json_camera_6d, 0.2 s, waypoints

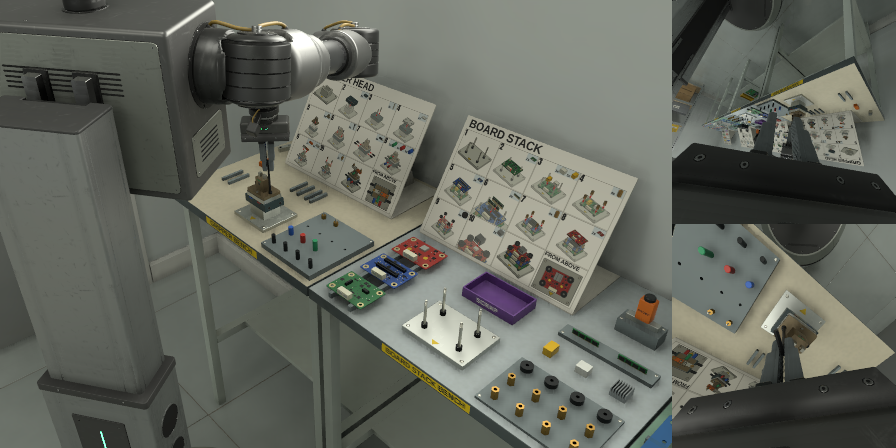R -163 -141 1615, 1 84 54, -100 3 -1, 4. L -589 -219 1580, 70 68 23, 24 -53 82, 22. Base. Camera 1774, -1 -84 -54
{"right": {"position": [-0.163, -0.141, 1.615], "rotation": [0.024, 0.543, -0.839, -1.000, 0.025, -0.012], "gripper": 0.004}, "left": {"position": [-0.589, -0.219, 1.580], "rotation": [-0.676, 0.512, 0.530, 0.240, -0.527, 0.815], "gripper": 0.022}, "base": [0.000, 0.000, 0.000]}

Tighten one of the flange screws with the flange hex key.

{"right": {"position": [-0.163, -0.141, 1.615], "rotation": [0.027, 0.543, -0.839, -1.000, 0.027, -0.015], "gripper": 0.000}, "left": {"position": [-0.589, -0.220, 1.581], "rotation": [-0.677, 0.511, 0.530, 0.240, -0.527, 0.815], "gripper": 0.022}, "base": [0.000, 0.000, 0.000]}
